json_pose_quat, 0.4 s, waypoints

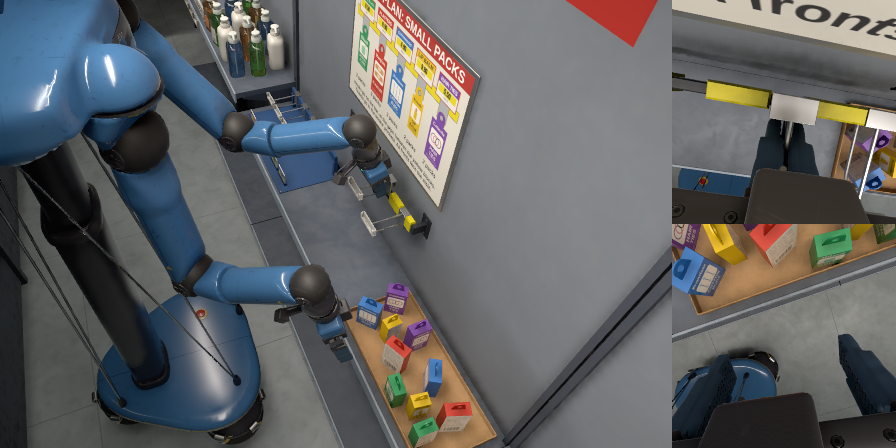R 377 -459 987, 29 -3 -96, -10 -99 0, 94. L 605 -137 1050, 33 1 -95, 5 -100 0, 8. Base. Camera 141 -951 1988, 26 60 -76, 94 -35 4
{"right": {"position": [0.377, -0.459, 0.987], "rotation": [0.007, 0.988, -0.050, 0.146], "gripper": 0.094}, "left": {"position": [0.605, -0.137, 1.050], "rotation": [0.002, -0.986, -0.023, -0.166], "gripper": 0.008}, "base": [0.000, 0.000, 0.000]}

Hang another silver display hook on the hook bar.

{"left": {"position": [0.606, -0.137, 1.030], "gripper": 0.000}}
